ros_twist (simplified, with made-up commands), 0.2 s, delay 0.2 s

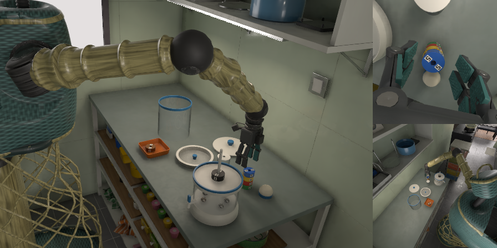R 829 -339 132, 0 0 -100, 91 40 0, 66. Base. Camera 162 -1319 884, 33 82 -47, 94 -33 7

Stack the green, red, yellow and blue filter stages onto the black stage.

twist: {linear: {x: 0.007, y: -0.007, z: -0.141}, angular: {x: 0.00, y: 0.00, z: 0.00}}
gripper: {position: 0.066}
cmd_vel: {linear: {x: 0.000, y: 0.000}, angular: {z: 0.00}}
